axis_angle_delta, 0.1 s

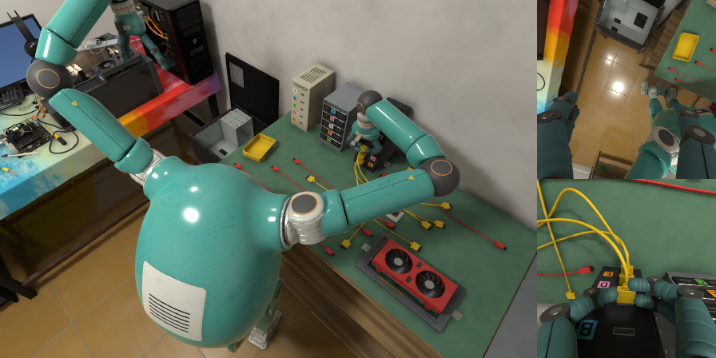R 522 -295 904, 15 -7 -99, 22 97 -3, 14, tips 0 -19 130, 12 10 130, -12 16 132. L 326 390 1221, 0 0 -100, 0 -100 0, 126, tips 0 75 145, 12 -74 147, -12 -74 147. Base. Camera -296 -333 1722, 55 28 -79, 41 -91 -4

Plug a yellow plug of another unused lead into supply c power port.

right position: 1.3 -0.4 0.0; rotation: 0.07 -0.93 -0.37 0.4; gripper: 0.0; thumb: 0.0 1.4 -0.8; index: 0.0 -1.0 -0.6; middle: 0.0 -1.4 -0.7
left position: 0.2 -0.1 -0.1; rotation: 0.28 0.96 -0.04 0.2
base: 0.0 0.0 0.0
